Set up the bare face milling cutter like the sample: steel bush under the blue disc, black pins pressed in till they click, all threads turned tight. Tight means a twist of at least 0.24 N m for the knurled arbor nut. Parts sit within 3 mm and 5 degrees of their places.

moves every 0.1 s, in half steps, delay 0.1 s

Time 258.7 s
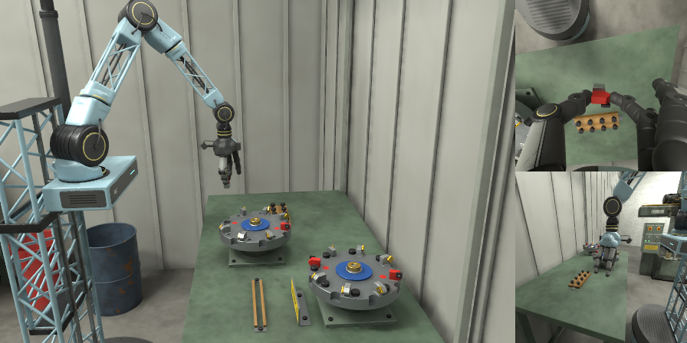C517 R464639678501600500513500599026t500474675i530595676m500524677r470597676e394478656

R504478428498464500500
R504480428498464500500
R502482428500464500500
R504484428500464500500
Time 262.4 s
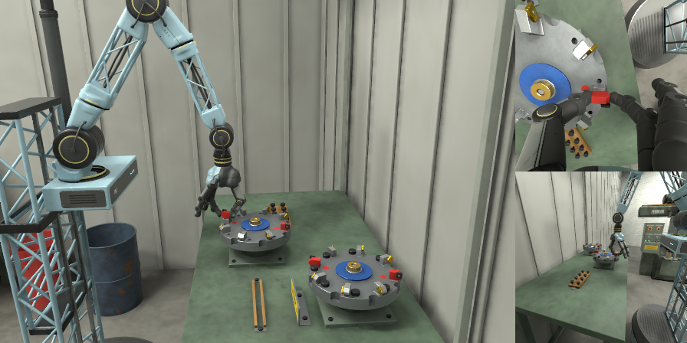C517 R469645603500600500406500533026t500474675i530595676m500524677r470597676e419471599

R500510500e509506495
R500510500e511506495
R500510500e510506497
R500510500e510506497
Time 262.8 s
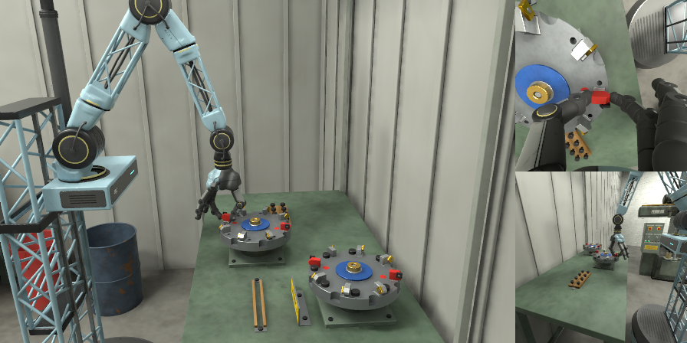C517 R469648603500600501406500533026t500474675i530595676m500524677r470597676e421472598

R500508498e508506497
R500498500
hold
hold
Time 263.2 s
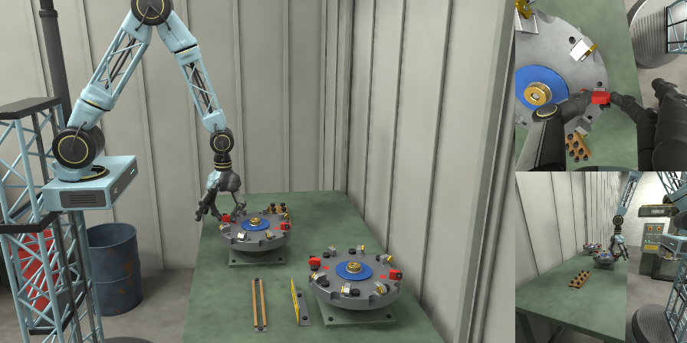C517 R469649603500600501406500533026t500474675i530595676m500524677r470597676e422473598

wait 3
Rt500519493m500470487
R500498498t500508498m500487496
Rt500499500m500500501
R500498500m500501500
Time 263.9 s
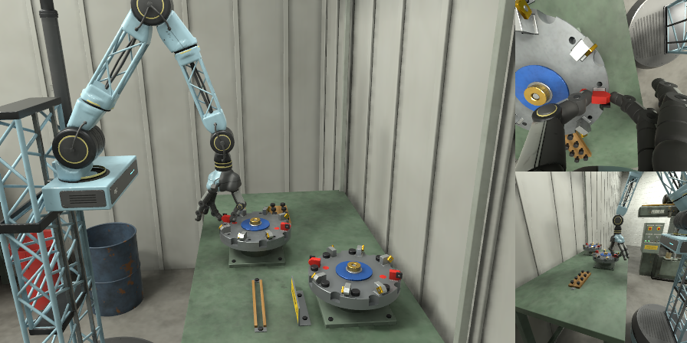C517 R469649603500600501406500533028t500474675i530595676m500525678r470597676e422473598

hold
Rt500499500m500500499
Rt500498499m500501499
Rt500497499m500502499
R500498500
R500488500t500499500i500504498r500503498
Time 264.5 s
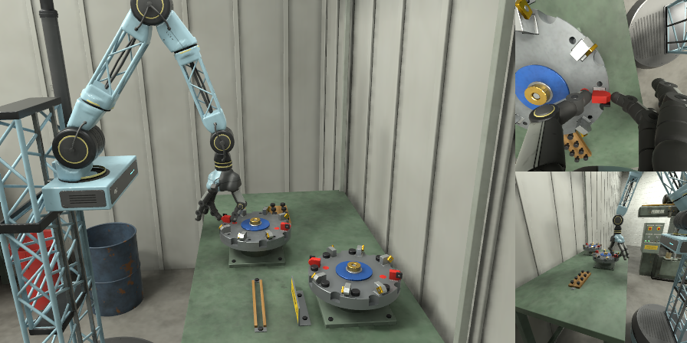C517 R469649603500600501406500533034t500470675i530595676m500528677r470597676e422473598

R500474500t500499501i500530481m500500501r500527481
R498454500t500503501m500496501
R500440502t500507501m500492501r500521485
R512442514t500510501m500490500
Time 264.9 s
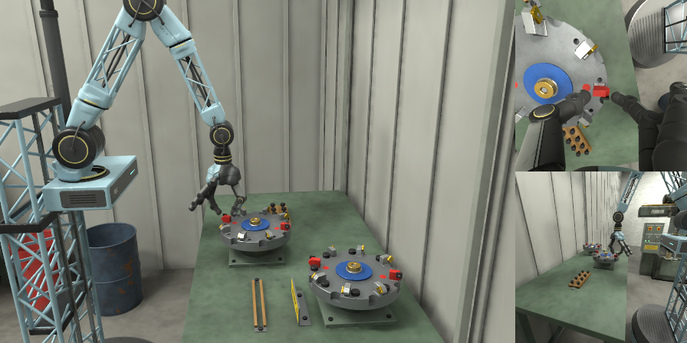C517 R469641603500600501406500533033t500470675i530621660m500527678r470620661e417469597

R526454530t500511500m500489500
R549476553t500505500m500495500
R565496571500502500500t500505500m500496500
R576514581t500502499m500496498r500499501
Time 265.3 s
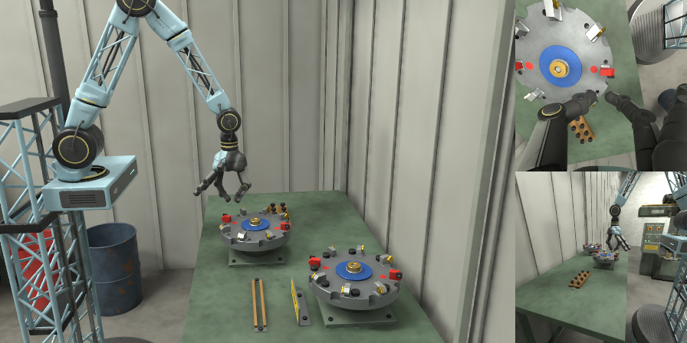C517 R476633611500600501406500533013t500480676i530624657m500517678r470625657e412466599

R579526585498502500500t500508497i500497503m500487495r500495504
R579534585t500502500i500500499m500499500r500500499
R577540585t500503499i500499500m500496499r500499501
R576546581t500498502i500502498m500506503r500503497
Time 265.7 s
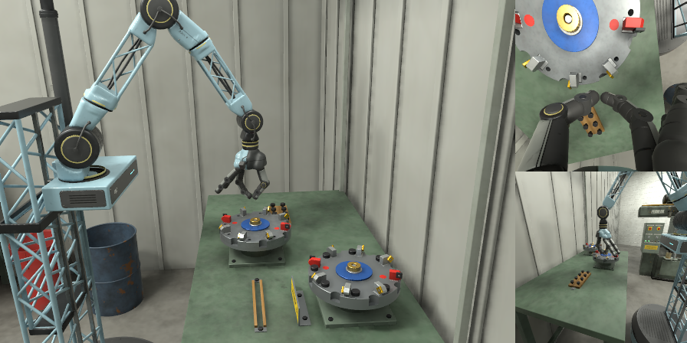C517 R493639630499600499406500535002t500485675i530623659m500510676r470622659e424475609

R574550579500502498500t500499501r500502499e559562554
R567552572e553562554
R556552562e547560543
R541546542e536548529
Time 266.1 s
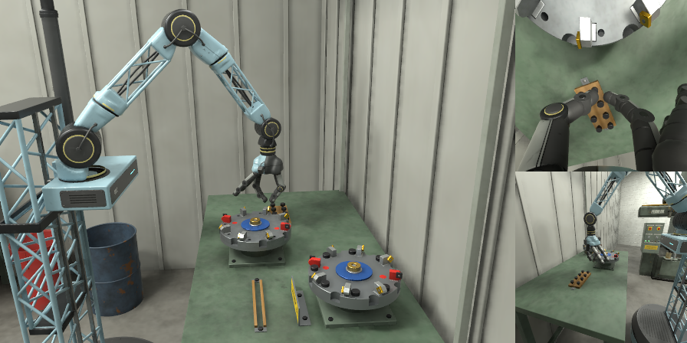C517 R508650646499600499407499536007t500483676i530625657m500514678r470625656e438489620

R523540523e526536520
R511528510
R504518503
R500508500
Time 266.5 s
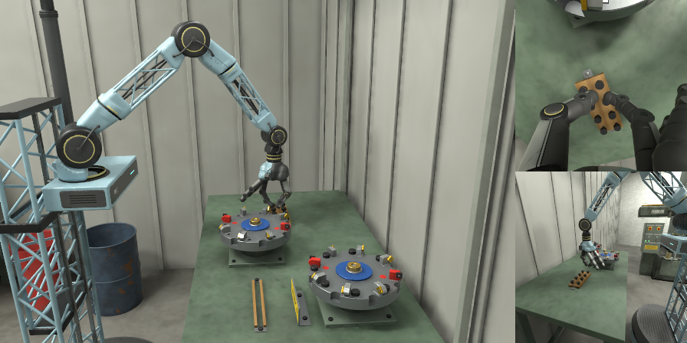C517 R513658651499600499407500536008t500483676i530625657m500514678r470625657e444498625

hold
hold
hold
R500512498
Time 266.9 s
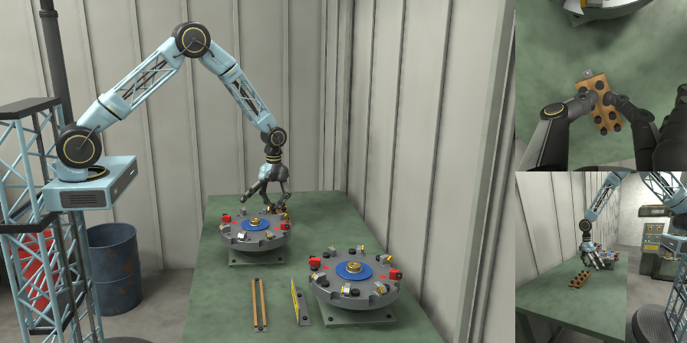C517 R513659651500600500407500536008t500483676i530625657m500514678r470625657e445498625

R500524500
R500534500
R502536500
R500532500
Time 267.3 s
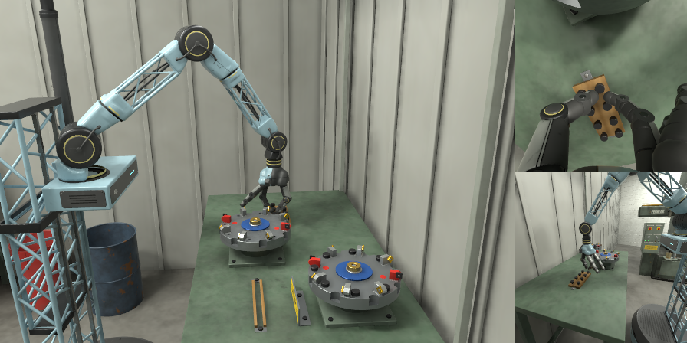C517 R513664651500600500407500536008t500483676i530625657m500514678r470625657e447501626

R500524500t500501500m500498500
R500514500t500504500m500495500
hold
R500502500t500504500m500499499
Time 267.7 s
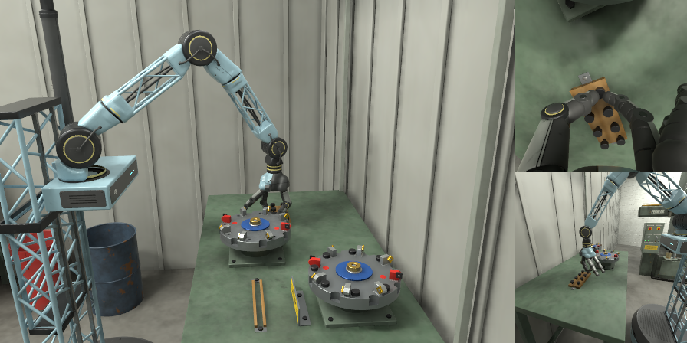C517 R513669651500600500407500536005t500485676i530625657m500513679r470625657e449505627

Rt500505500m500500499
Rt500505500
Rt500501499m500496498
R498502500t500503498i500496503m500491497r500498502
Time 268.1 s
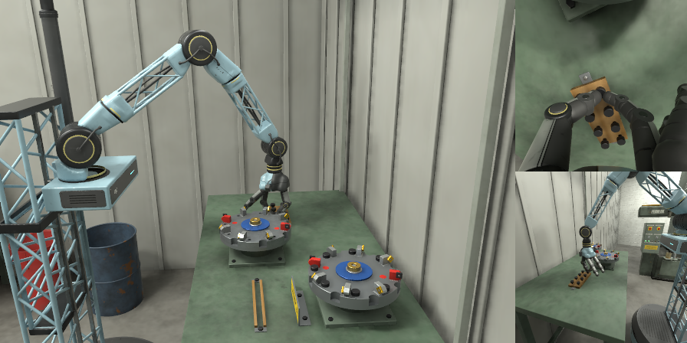C517 R513668651500600500407500536001t500489676i530625657m500513678r470625657e449505627

R498492500i500493506m500490497r500496504
R498476498t500504498i500493506m500490497r500495505
R497450495t500506498i500494505m500490496r500495504
R491428491t500507497i500492506m500489495r500496504e464448485
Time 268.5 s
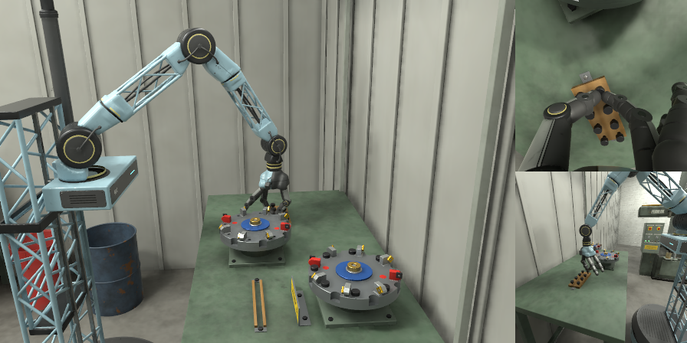C517 R513665651500600500407500536000t500488676i530618662m500510678r470621661e448503626

R475412472i500493505m500488495r500497502e449432475
R460406454t500508496i500494504m500487494r500499501e439422461
R448406440502500500500t500509496i500495503m500486494r500497502e432420452
R442412434t500510496i500495503m500485493r500495504
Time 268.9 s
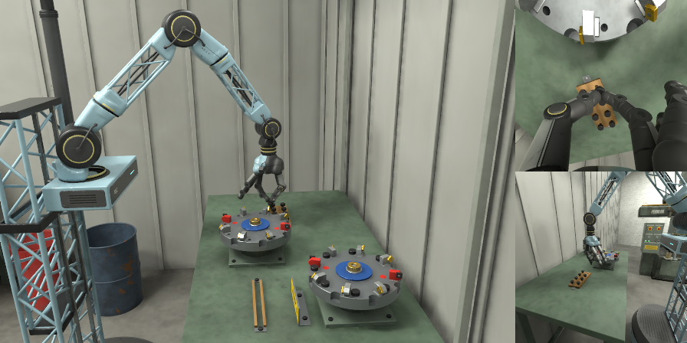C517 R507646644501600500407501536000t500488676i530611668m500510678r470616664e438489620

R437422429t500510495i500495503m500484492r500496503
R434428424t500511495i500495503m500483492r500496502
R430434420t500512495i500496502m500482491r500499500
R428442418t500513494i500496502m500480490r500501499
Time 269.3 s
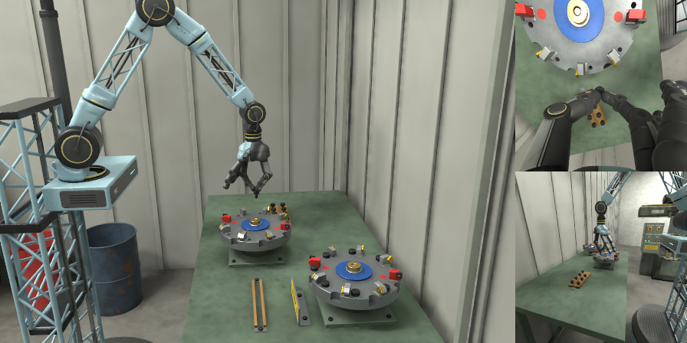C517 R493629628501600501407501536000t500488676i530605671m500510678r470609670e421473609

R425454413500498502500i500496502
R423468411t500514493i500496502m500478489r500504497
R425492413
R434520422t500516492i500496502m500476487r500503498
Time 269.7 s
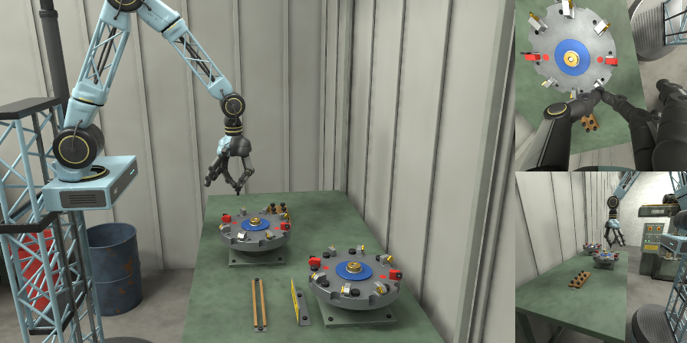C517 R477620610502600501406501535000t500488676i530600673m500510678r470606671e404463598

R451552443497498504500
R467572461i500496502r500502498e545520498
R483572479e554526505
R493558491
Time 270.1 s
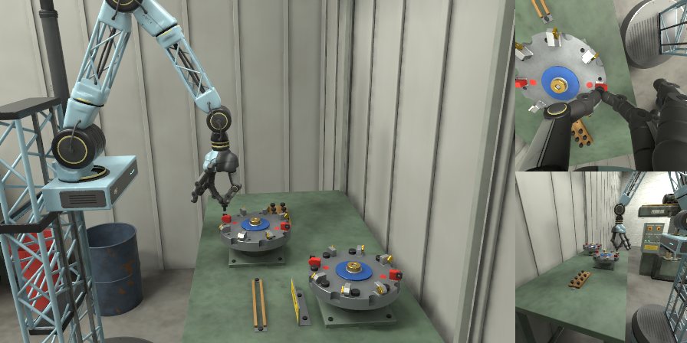C517 R467632598500600500406500534000t500488676i530597675m500510678r470605672e405463594

R498536498
R500520500
R500508500
hold
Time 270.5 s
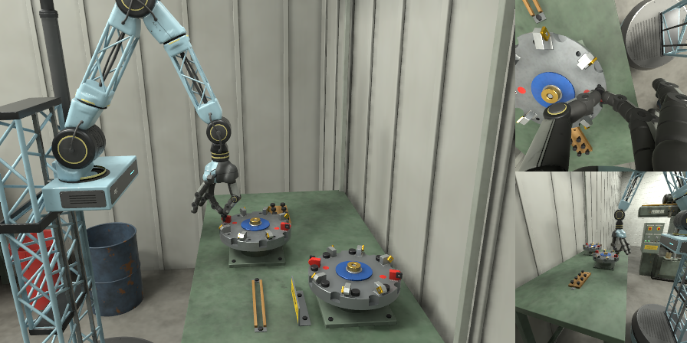C517 R467640598500600500406500534000t500488676i530596676m500510678r470602674e413467594

hold
R500502500500500498500e501498490
R502504502501500494500e502500486
R502508500501500494500e504502488
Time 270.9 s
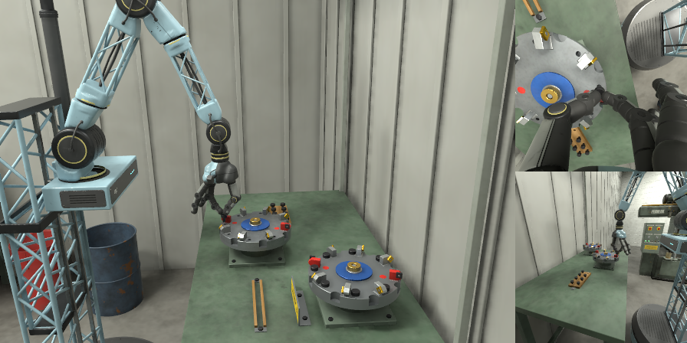C517 R467640598502600500406502534000t500488676i530596676m500510678r470602674e413467593

R502510500
R500510500
R500512500
R498512500
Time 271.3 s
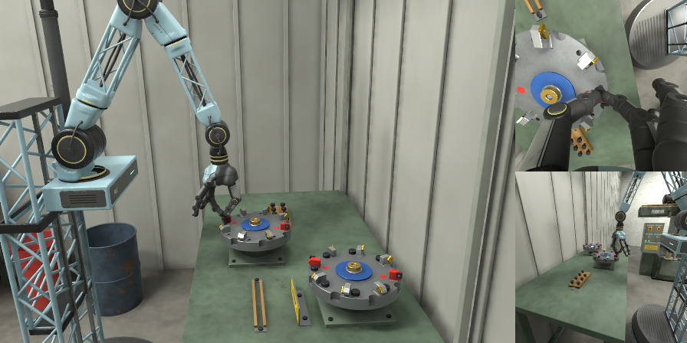C517 R467642598503600500406503534000t500488676i530596676m500510678r470602674e415468592

R500512500
R500510500
R500512498
R500516498
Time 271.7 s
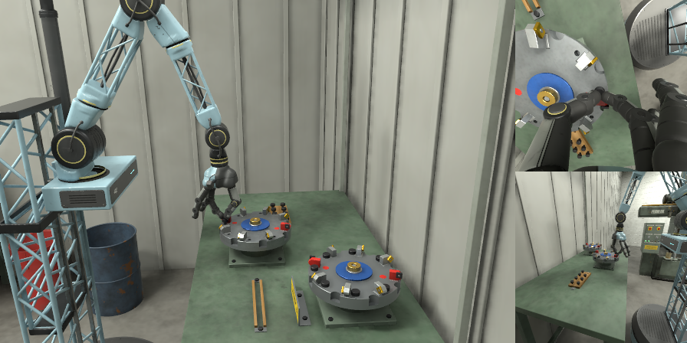C517 R467644598503600501406503534000t500488676i530596676m500510678r470602674e417469592

R502516500
R500514500
R500518498
R500522498
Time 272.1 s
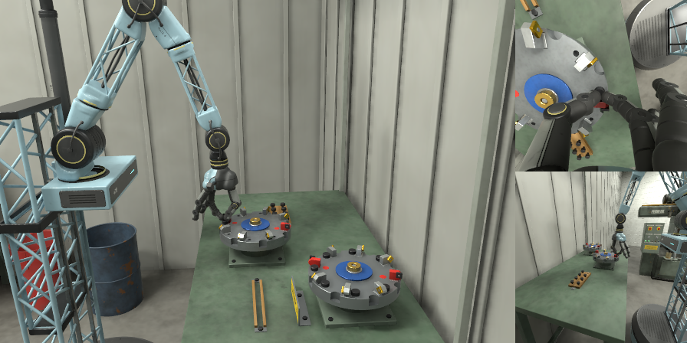C517 R467646598503600501406503534000t500487676i530596676m500510677r470602674e419470593

R500524500
R500512500
R500508498
R500504498
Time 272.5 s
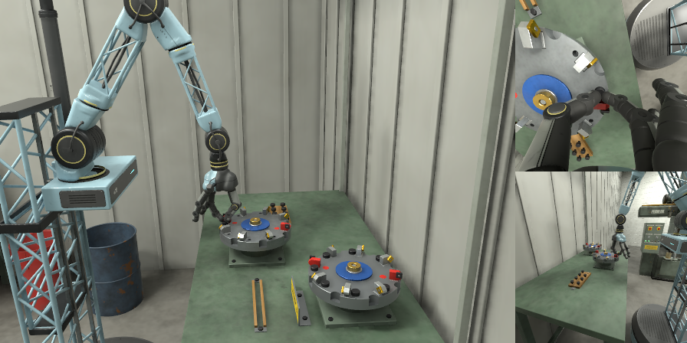C517 R467647598503600501406503534000t500488675i530596676m500511677r470602674e419471593

R500502498
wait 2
R500500500t500514493i500501500m500477488r500507496
Rt500508496i500511495m500485493r500508495
Rt500500499i500517491m500498499r500515490
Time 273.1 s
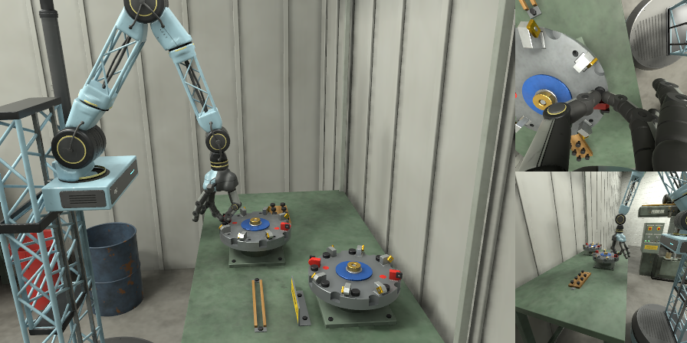C517 R467647598503600501406502534000t500488675i530597675m500511677r470604673e419471592

Rt500496501i500516490m500504501r500519485
Rt500495501i500515489m500505501
Rt500494501i500513490m500505501r500511491
R500498498t500495501i500511491
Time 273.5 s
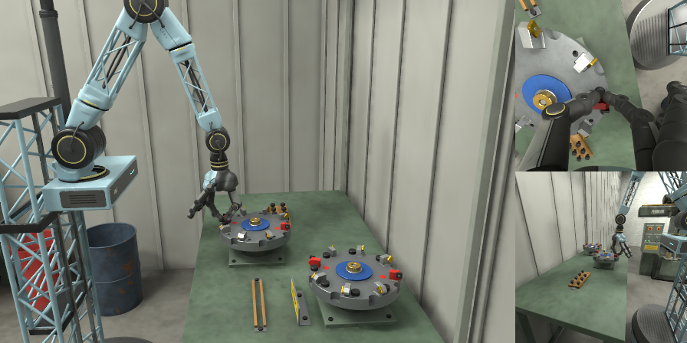C517 R467647598503600501406503534007t500485675i530619662m500514678r470619662e419471593

R500488500t500496501i500506495m500501500
R500476500t500499500m500499500
R501462504500502500500t500501500m500499500
R506456513500504500500r500501499
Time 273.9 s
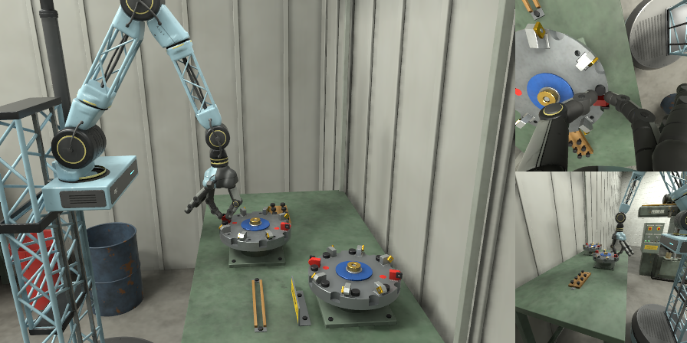C517 R467643598503600500406503534010t500482676i530624657m500515678r470624658e417469592

R519460537500508500500
R532472563500514500500
R544486589500520502500
R550496604500524502500
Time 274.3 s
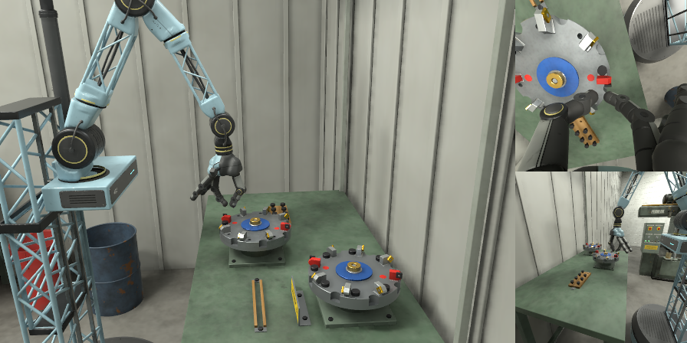C517 R472636608503600500409503542008t500483676i530624657m500515678r470623658e411466596

R554502608500526500500r500502498
R554508610500526500500e531528571
R554512608502524500500e532534573
R554516610502524500500e533536571
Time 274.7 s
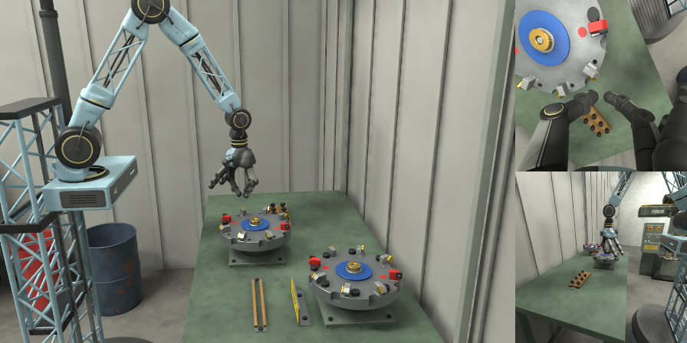C517 R484636632501600499419502558008t500483676i530624657m500515678r470623659e418471610

R554518608500524500500
R554520608500524498500
R554524606500524498500
R552526606502524500500
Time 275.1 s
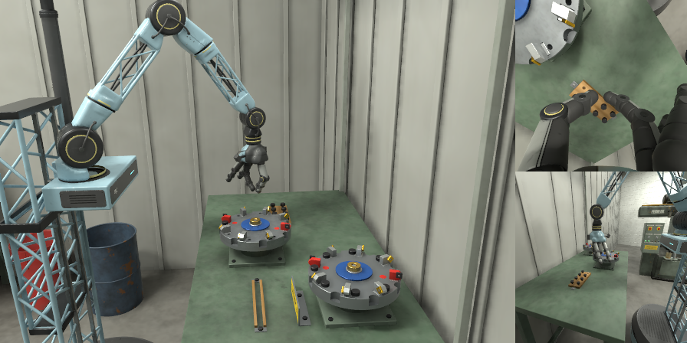C517 R495641655501600499431501573008t500483676i530624657m500514678r470623659e425480626

R552532606502524500500
R551536602502524498500e528564572
R546540593502520498500
R540542580502516498500
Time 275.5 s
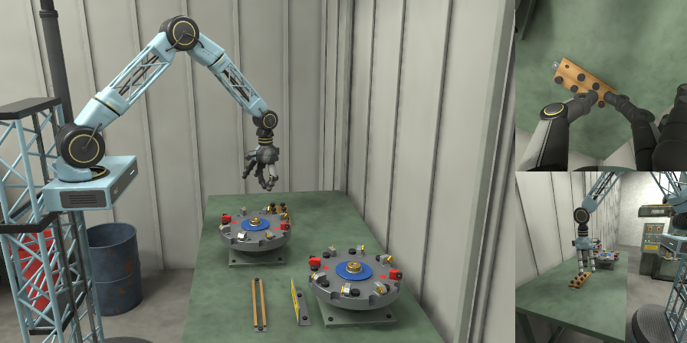C517 R506648678500600500446500584008t500483676i530624657m500514678r470623659e432494641

R529542552500512498500
R516538528500508498500
R507528511
R502518500
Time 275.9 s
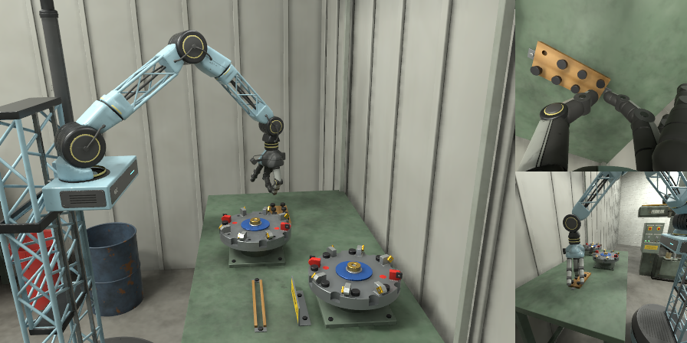C517 R511657689500600499453501588008t500483676i530624657m500514678r470623659e437505651

hold
hold
hold
R500512500
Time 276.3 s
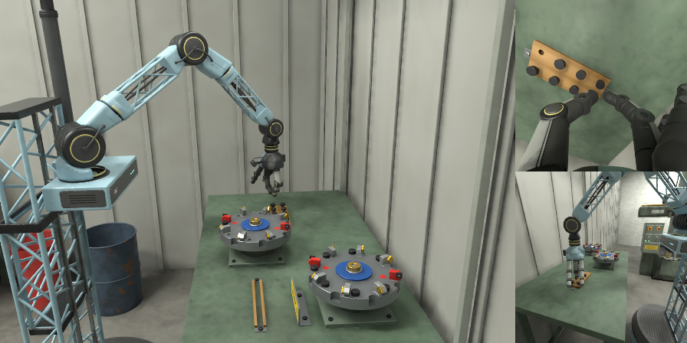C517 R512658689500600500453500588008t500483676i530624657m500514678r470623659e438507651

R500526500
R500536500502498500500
R500538500
R500532500
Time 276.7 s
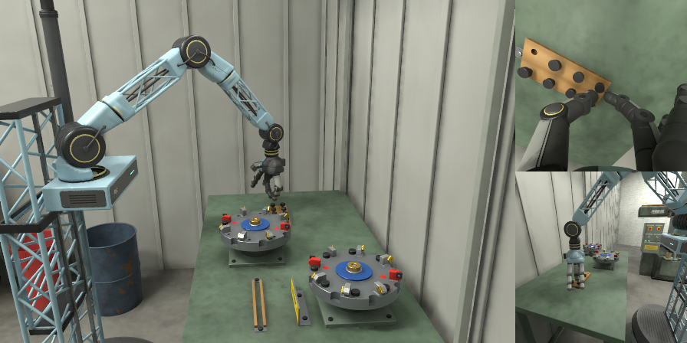C517 R512664689500600500452500588008t500483676i530624657m500514678r470623659e440509651

R500524502t500502500m500498500r500502498
R500514500t500505500m500495500
R498506498
R498504500t500505500m500495500
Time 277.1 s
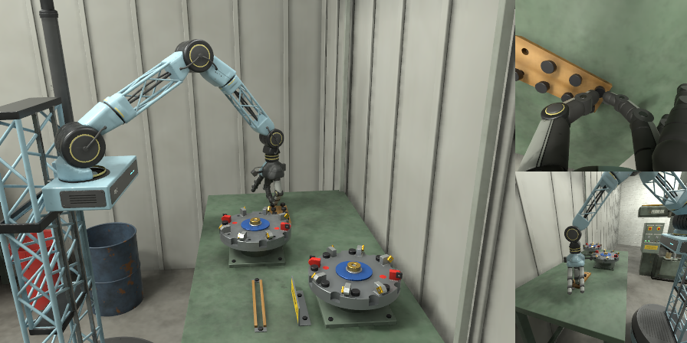C517 R512669689500600501452499588004t500485676i530624657m500512678r470622659e442513652

Rt500505500m500500499
Rt500504498m500494497
R498504500t500510496i500495504m500483493r500499500
R498502500t500515492i500493506m500474488r500496503
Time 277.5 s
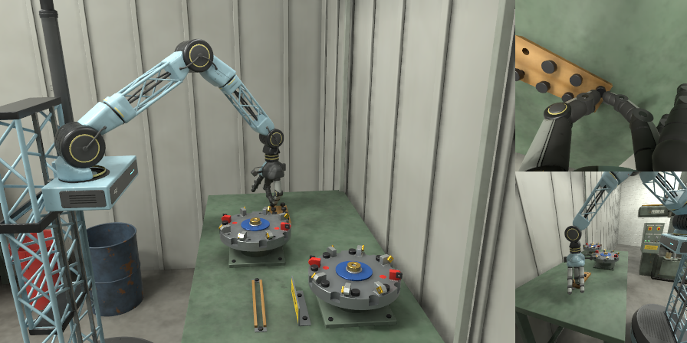C517 R512669689500600501452500588000t500488676i530624658m500511678r470621660e442513652

R498492500t500516492i500493506m500473487r500493506e493496507
R498478498i500492506r500494505e488486502
R496450497i500492506r500495503
R496428487i500492506r500496503
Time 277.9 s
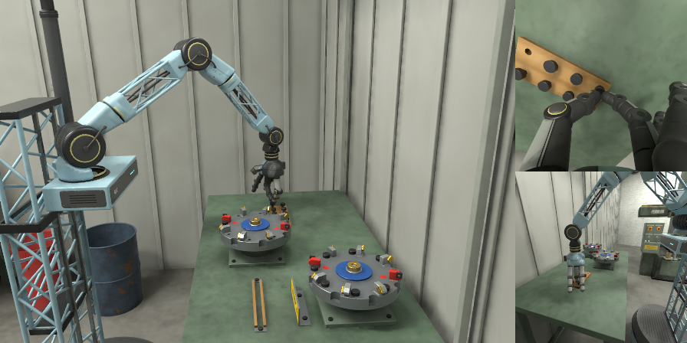C517 R511666689500600501452500588000t500488676i530615665m500510678r470612667e441512653

R486410468500502500500i500492505r500498501
R475406446i500492505r500501499
R467406431i500492505
R464414420500502502500i500492504r500497502
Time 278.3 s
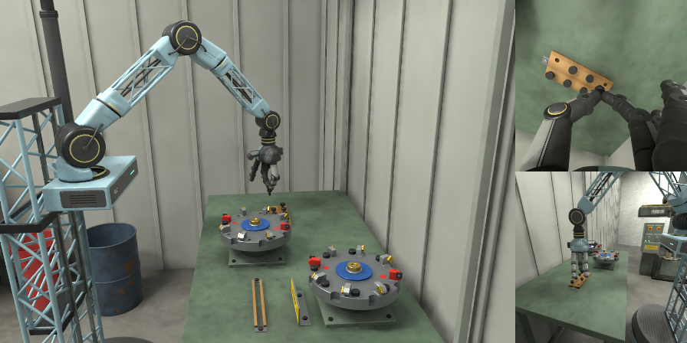C517 R508646681501600501453500588000t500488676i530606671m500510678r470608670e434498645

R461422414r500495503e449426447
R460426410498504502500
R456432405i500496502
R457440401500502502500i500496502r500498501
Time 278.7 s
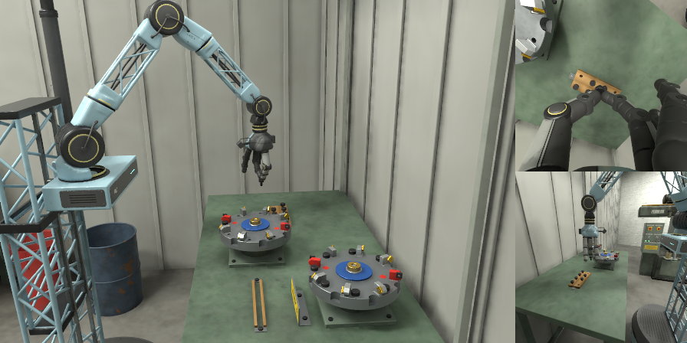C517 R499629662501600501454500589000t500488676i530598675m500510678r470604673e422481633

R455448397500502502500
R454456395r500498501
R452468393498504502500
R452486391
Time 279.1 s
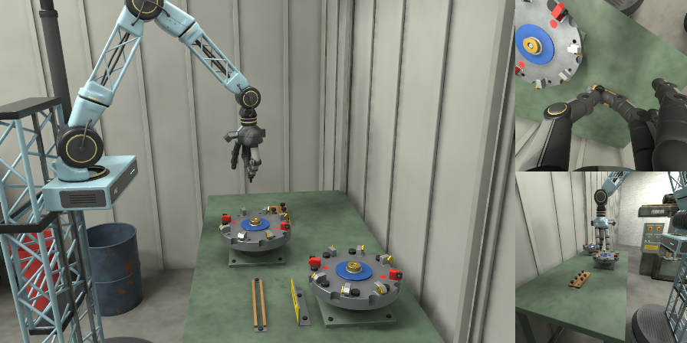C517 R490619640501600501455500589000t500488676i530595676m500510678r470602673e410469618

R455512399500502502500r500498501e477484465
R460540412500502502500
R470566435
R482582457
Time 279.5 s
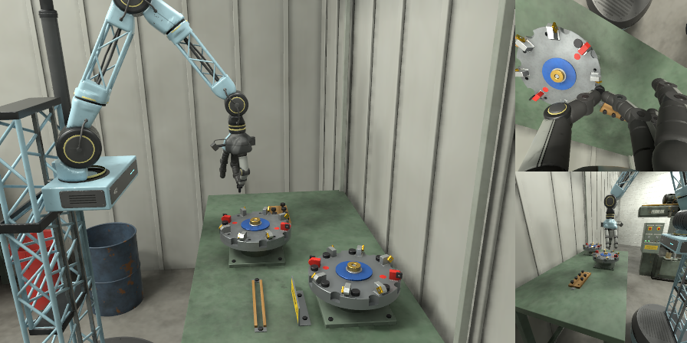C517 R480623619500600501457499590000t500488676i530595676m500510678r470600674e405464609

R493576479498502500500r500498501
R497558494
R498536500
R500520500
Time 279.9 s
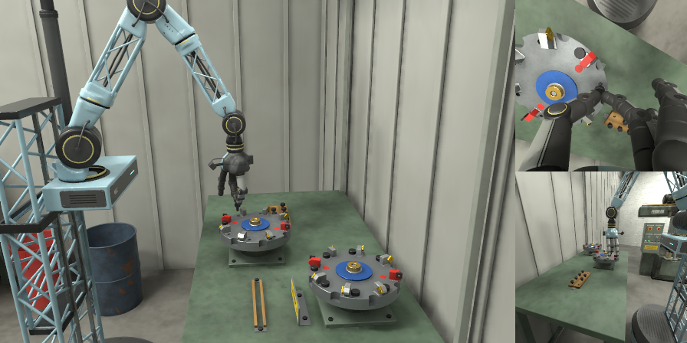C517 R479639615500600500458500591000t500488676i530595676m500510678r470599675e417471610

R500508500
hold
hold
hold
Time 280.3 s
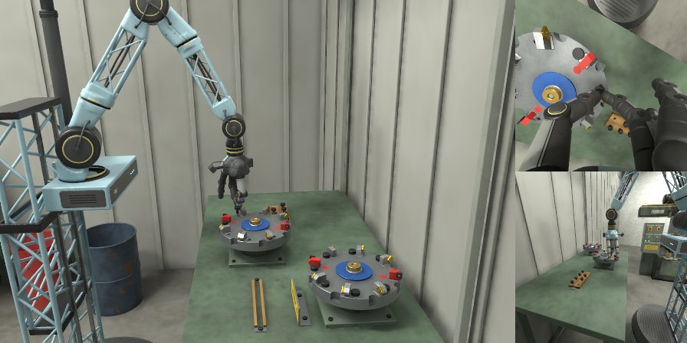C517 R478640616500600500458500591000t500488676i530595676m500510678r470599675e418471610

hold
R502502500500500498500
R504506503501500494500
R502510502
R500510502
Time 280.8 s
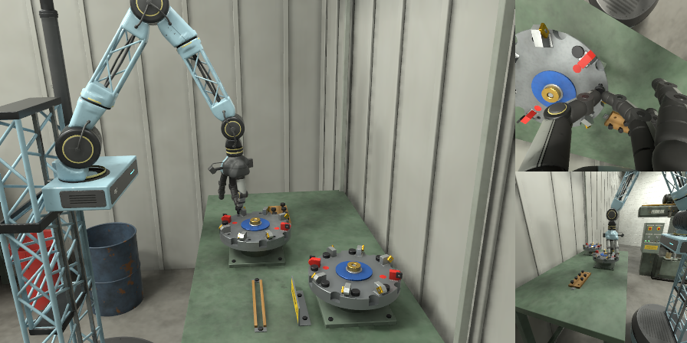C517 R479641616503600501458501591000t500488676i530595676m500510678r470599675e418471610

R500510500
R500512500
R500512500
R500510498
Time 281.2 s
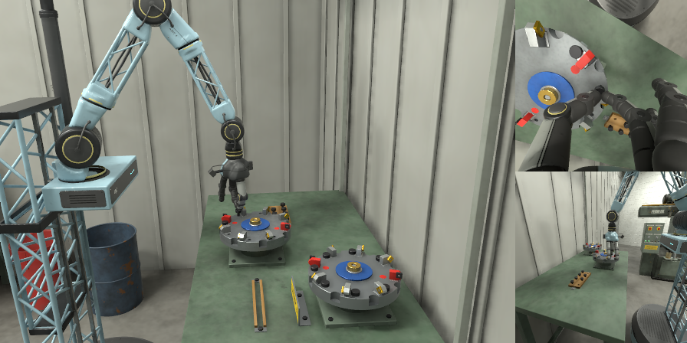C517 R479643616503600501458501591000t500488676i530595676m500510678r470599675e419472610

R500510498
R500514498
R500516498
R500514498
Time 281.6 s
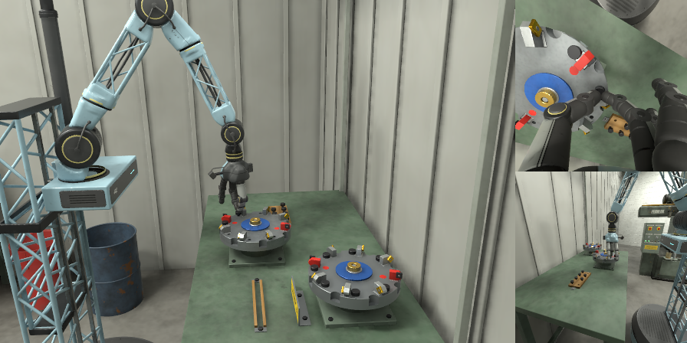C517 R479645616503600501458500591000t500488676i530595676m500510678r470599675e421474610

R500516498
R502520498
R500522498
hold
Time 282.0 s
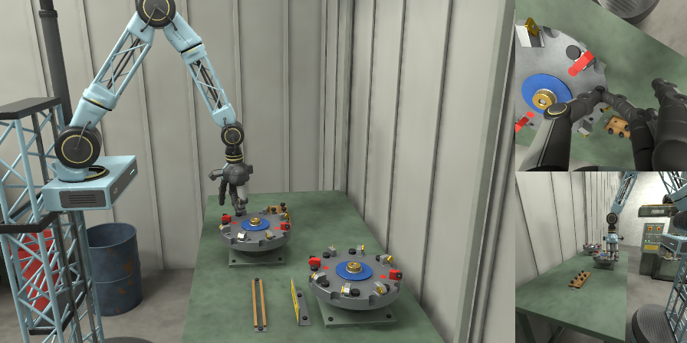C517 R479647616503600501458501591000t500488675i530595676m500510678r470599675e423474611

R500512498
R502506498
R502504498
hold
